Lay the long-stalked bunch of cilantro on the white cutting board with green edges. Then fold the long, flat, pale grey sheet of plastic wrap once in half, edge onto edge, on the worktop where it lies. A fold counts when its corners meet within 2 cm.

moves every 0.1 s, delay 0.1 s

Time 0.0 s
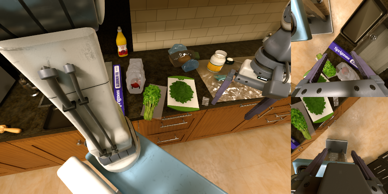C550 R563578303500600500582500443080e556502231 L455596343500600500418500557080e481502281

hold
L505503502500499500500
L514507505500497500500
L527515510500494500500
L540522515500490500500
L550528518500488500500
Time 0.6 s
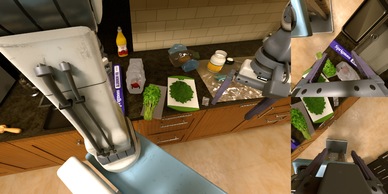C550 R563578303500600500582500443080e556502231 L462600346500600500415500553080e480502283

L555530520500487500500
L557532521500487499500
L558532521501486499500
L558532521501486499500
L558532521501486499500
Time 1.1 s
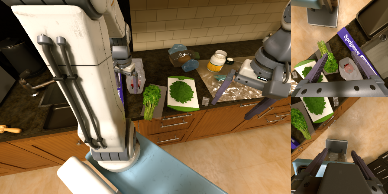C550 R563578303500600500582500443080e556502231 L487614354499600500406500534080e481503297

L558531522500486499500
L557531522500486499500
L551528519500488499500
L541523515501490499500
L527515510
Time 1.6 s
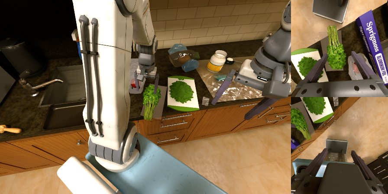C550 R563578303500600500582500443080e556502231 L507625362500600500402500518080e490508313

hold
L506503502500499500500
hold
hold
hold
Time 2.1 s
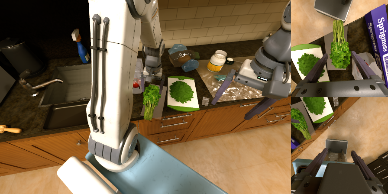C550 R563578303500600500582500443080e556502231 L510626363500600500401500516080e492509316

L499507500
L499517499500501500500
L499530497500502500500
L499538497
L500541497
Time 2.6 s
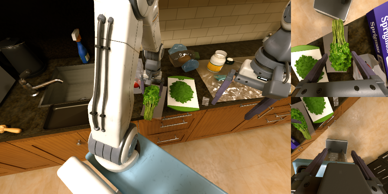C550 R563578303500600500582500443080e556502231 L509636362500600500402500518080e494512321

L500540498
L500535499
L500528500
L500518500
hold
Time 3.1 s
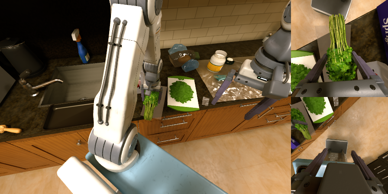C550 R563578303500600500582500443080e556502231 L509647362500600500402500518080e498518331

hold
hold
hold
L500500500500501500460
L500500500500501500460
L500500500500500500460
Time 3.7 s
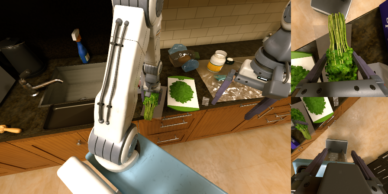C550 R563578303500600500582500443080e556502231 L509648362500600500402500519050e498519331

L500500500500500500490
L500500500500500500490
L500500500500500500490
L500500500500500500490
L500500500500500500490
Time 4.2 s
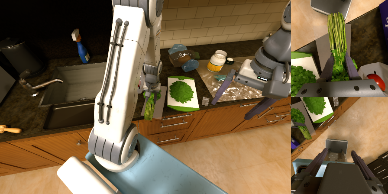C550 R563578303500600500582500443080e556502231 L509648362500600500402500519022e498519331

L500500500500500500493
hold
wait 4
L500489502
L501476506
L504458512500499500500
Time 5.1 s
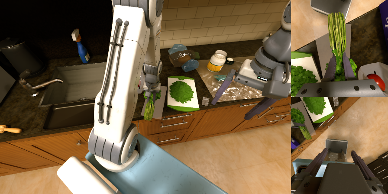C550 R563578303500600500582500443080e556502231 L509646362500600500402500519018e497517330

L508447516500497500500
L516450521500491500500
L523460523500484500500
L529476524500479500500
L532487523500476500500
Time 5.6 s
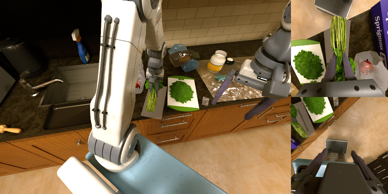C550 R563578303500600500582500443080e556502231 L516628371500600500400500505018e496513322

L534495522500475500500
L534499523500474500500
L535500523500474500500
L535501523500474499500
L535501523500474499500
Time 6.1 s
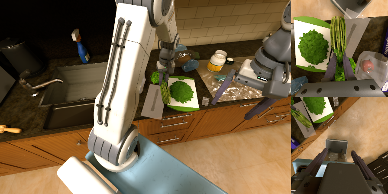C550 R563578303500600500582500443080e556502231 L530627380499600500405499469018e503518328

L535501523500474499500
L535501523501474500500
L535501523501474500500
L535501523501474500500
L535500523500474500500
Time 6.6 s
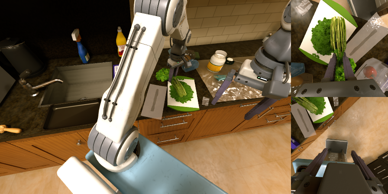C550 R563578303500600500582500443080e556502231 L544628389500600500422500438018e511527335

L535500523500474500500
L535500523500474500500
L535501523501474499500
L535501523501474499500
L534501523500474499500
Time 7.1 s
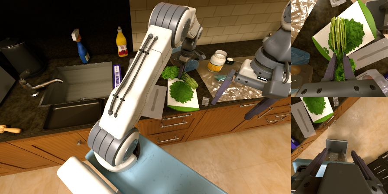C550 R563578303500600500582500443080e556502231 L557628397500600500446500416018e519539341

L532501522500475500500
L528500519500479500500
L522500515501484500500
L514499509
L507500505500495500500
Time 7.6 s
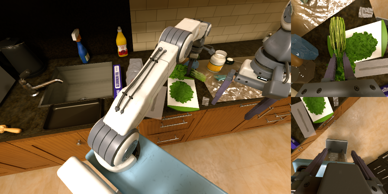C550 R563578303500600500582500443080e556502231 L568628405500600500474500404018e526555346

hold
hold
hold
hold
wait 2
L500509499
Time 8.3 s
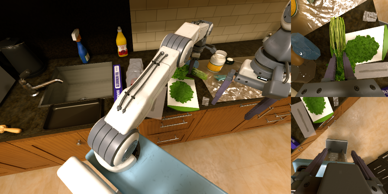C550 R563578303500600500582500443080e556502231 L569628406500600500476500403018e526557347

L500520499
L500531499
L500535500
L500531500
L500526500
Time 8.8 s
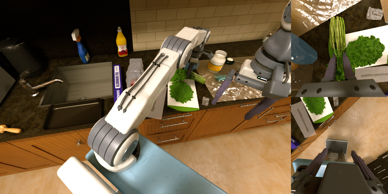C550 R563578303500600500582500443080e556502231 L569639406500600500476499403018e527560348

L500521500
L500518500501500500532
L500513500
hold
hold
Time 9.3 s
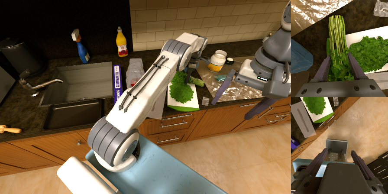C550 R563578303500600500582500443080e556502231 L569646406500600500476500403050e527562348

hold
hold
hold
hold
R494507504501500502495 L500498500500500500530
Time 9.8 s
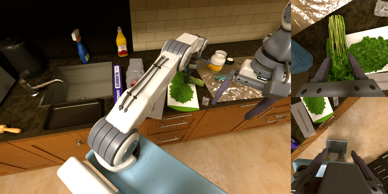C550 R563578303500600500582500443078e556502231 L569646406500600500476500403051e527562348

R487516509503500504485 L500495500
R477529517505501507500 L500487500
R470538523507501510490 L500477500
R464545527509501512500 L500465500
R462548529510501513490 L498457500500500500496
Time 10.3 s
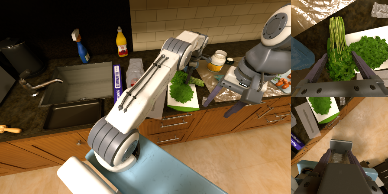C550 R554590310490599507581512442055e556502237 L569640406500600500476500403080e527560348

R461549529510501513500 L487457498
R461548530510502513490 L473463495500500500493
R461548530510502513500 L455477492
R461548530510502513489 L443490490499500500494
R461549530510501513500 L435500488499499500500
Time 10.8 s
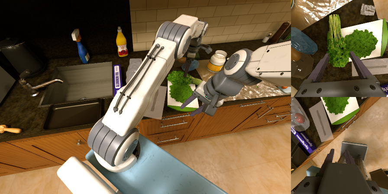C550 R537611323471593521575536444024e556504251 L555627404500600500476500403063e519543344

R462548530510501513490 L433504487499499500493
R463547529510501513500 L434505487
R465546528510502512493 L436506488500499500496
R465545528510502512500 L440513489
R465545528509502512495 L446522490
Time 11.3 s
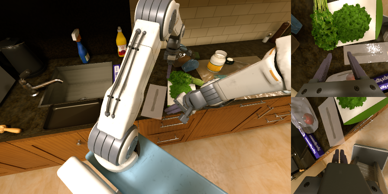C550 R523628333458585532567553448004e553513273 L532629399501600500477500403052e505530341

R470539526509501510500 L462529492
R477531522508501508500 L479531496
R486518514 L492523498
R493509507
hold
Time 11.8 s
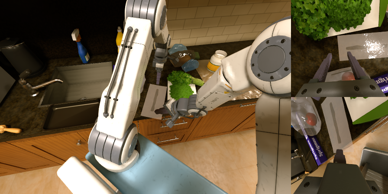C550 R515640341450577540561564453000e550523287 L522639397500600500478500403052e502530343

R498500501501500501500
R499500501
hold
hold
L500500500
hold
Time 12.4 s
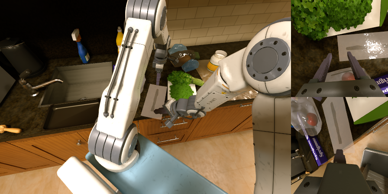C550 R514640341449576540560565453000e550524287 L522639397500600500478500403052e502531343

hold
L500510497
L500519495
L500526493
L500525495
L500521497
L500516498
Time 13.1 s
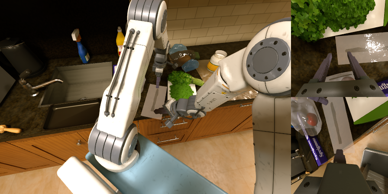C550 R514640341449576540560565453000e550524287 L522648396500600500478500403052e503534345

L500510499
hold
hold
L500501500
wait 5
L500501502500500500495
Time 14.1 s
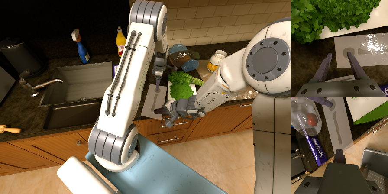C550 R514640341449576540560565453000e550524287 L522650395500600500478500403052e503535346

L499501504500500500488
L499501506
L499501507500500500493
L499501507
L499501507500500500490
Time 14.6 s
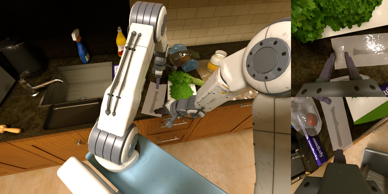C550 R514640341449576540560565453000e550524287 L522650397500600499477500403033e503536347

L499501505501500500490
L499501504501500500503
hold
hold
hold
hold
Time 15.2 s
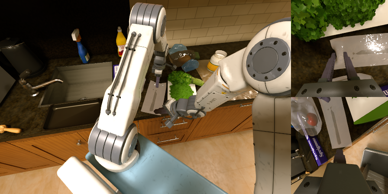C550 R514640341449576540560565453000e550524287 L521650399500600500477500403026e503537348

hold
hold
hold
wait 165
R498500499499502502510 L500502499500500500512
R496500497499505505514 L499502496500500500522
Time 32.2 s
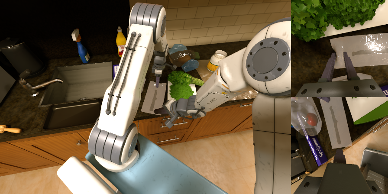C550 R514640341449576540560565453003e550524287 L521650399500600500477500403038e503537348

R493500495498509510500 L498502491
R491500493497513513510 L496502486
R490500493497515515500 L496502483
R489500493497517516509 L495502480
R489499493497517516500 L495502480
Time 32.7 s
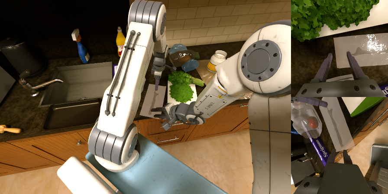C550 R510640338444568548536572441033e549526289 L520650393500600500477500403048e503534346

R490500492497517517510 L495502481
R490499492497517517500 L496502485
R490500493497517517510 L498502490
R491500494496517516500 L499502494
R491501494496517516507
